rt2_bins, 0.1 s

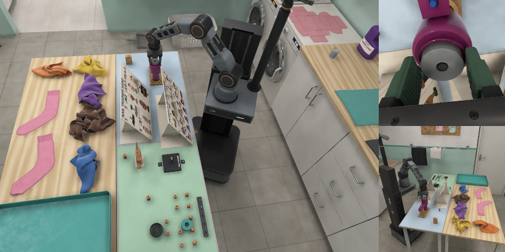R -50 -497 192, -1 0 -100, -42 91 0, 55. Base. Camera 1164 -29 1347, -56 -9 -83, -26 96 7

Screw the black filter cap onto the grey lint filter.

0 136 128 137 127 128 130 106 128 128 128
